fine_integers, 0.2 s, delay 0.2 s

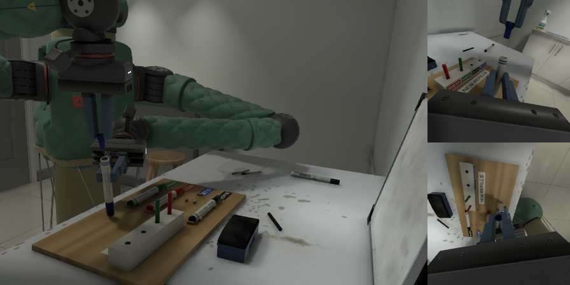R 763 -80 205, -14 8 -99, -51 -86 1, 15. L 723 -63 108, 87 -43 -24, -44 -90 0, 15. Base. Camera 1359 -172 320, -86 46 -22, 46 89 5
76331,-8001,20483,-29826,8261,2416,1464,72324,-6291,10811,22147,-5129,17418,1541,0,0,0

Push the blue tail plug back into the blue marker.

74680,-7567,18358,-29721,7403,3604,989,72371,-6333,10752,22148,-5126,17417,42,-6,-1,2
